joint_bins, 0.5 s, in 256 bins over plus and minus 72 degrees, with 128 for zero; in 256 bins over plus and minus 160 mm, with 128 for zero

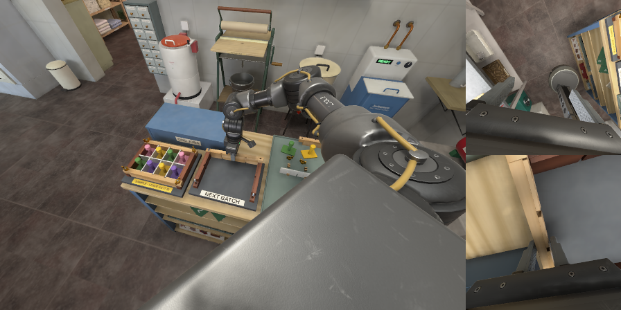R joints 75 41 -106 82 -63 -8 93, 522 -352 925, 0 0 -100, -62 78 0, 28. L joints -15 134 20 108 -74 39 127, 414 481 1359, 0 0 -100, 0 -100 0, 110. Torso joints 919. Base. Head -36 53. Camera 110 -44 1607, 49 -36 -80, -59 -81 0

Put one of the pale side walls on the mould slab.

129 116 128 112 124 134 126 66 128 128 128 128 128 128 128 255 128 128 128 128 128 128
